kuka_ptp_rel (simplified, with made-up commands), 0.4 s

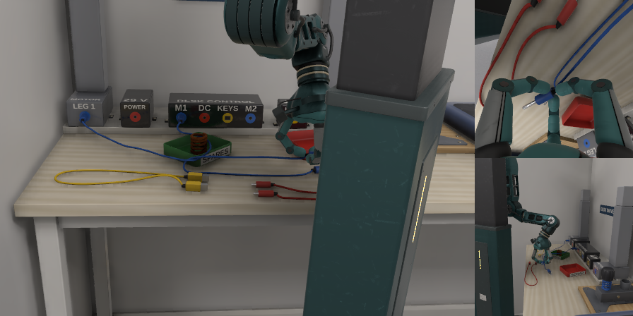R joints 84 -5 89 -22 -112 -37, 69 -231 821, 4 -9 -99, 65 -76 10, 12, tips 0 -16 136, 11 6 133, -13 8 135. Torso joints 826. Base. Camera -233 637 1189, 43 -82 -38, -88 -48 4

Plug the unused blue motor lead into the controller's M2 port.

PTP_REL {A1 -14.80, A2 0.68, A3 2.96, A4 -10.81, A5 6.39, A6 -19.29}
GRIP(0.4)
SET_thumb({thumb_x 0.0, thumb_y 1.2, thumb_z -1.2})
SET_index({index_x -1.4, index_y -1.3, index_z -0.7})
SET_middle({middle_x 1.0, middle_y -1.0, middle_z -0.3})
